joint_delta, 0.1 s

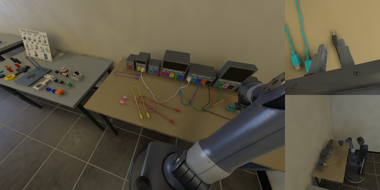R joints 29 31 90 -35 53 88, 428 -319 68, -6 -49 -87, -99 12 0, 25. Torso joints 414. Base. Camera 12 176 593, 58 19 -79, 31 -95 0

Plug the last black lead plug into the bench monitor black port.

R504513503489490519500 B500500500
